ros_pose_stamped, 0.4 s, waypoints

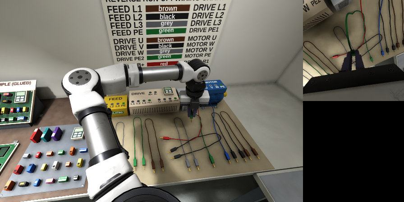R 638 -231 141, -3 -11 -99, -22 -97 11, 11. Base. Head -6 43. Camera 252 -8 608, 72 -7 -69, -10 -100 0
pose: {position: {x: 0.6384, y: -0.2308, z: 0.1414}, orientation: {x: 0.992, y: -0.109, z: -0.010, w: 0.056}}
gripper: {position: 0.0113}
base: {forward: 0.0000, left: 0.0000, turn_left: 0.000}
head: {pan: -0.099, tilt: 0.759}

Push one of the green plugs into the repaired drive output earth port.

pose: {position: {x: 0.7437, y: -0.2105, z: 0.1810}, orientation: {x: 0.956, y: -0.175, z: 0.223, w: 0.081}}
gripper: {position: 0.0003}
